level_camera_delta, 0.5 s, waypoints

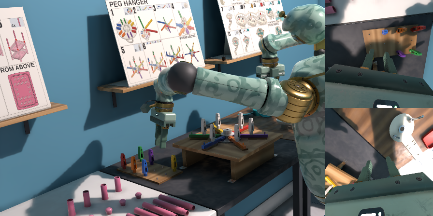R 433 419 1778, 0 100 1, 97 0 24, 40. L -50 491 1436, -18 98 -9, -45 0 89, 28. Base. Camera 610, -2 24 97, 100 9 0

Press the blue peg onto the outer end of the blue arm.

R500500500500500500500 L443524484502462496500
